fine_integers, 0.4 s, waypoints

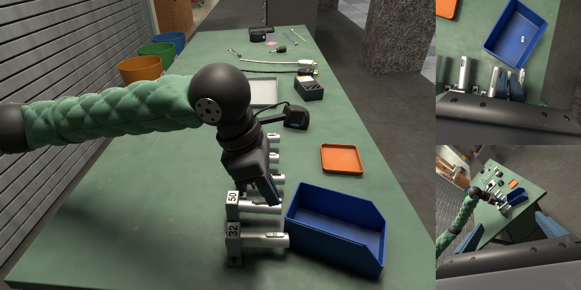R 493 -448 347, 75 45 -48, 26 -88 -40, 110. L 801 -169 101, 21 -31 -93, -83 -55 0, 7. Camera 511 -354 454, 56 60 -57, 68 -73 -9
49276,-44781,34708,-23436,-679,-12132,11000,80064,-16912,10071,25748,-13795,4949,656

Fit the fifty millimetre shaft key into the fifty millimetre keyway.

49271,-44797,34697,-23438,-683,-12144,11000,82501,-15465,7936,25712,-13796,5034,0
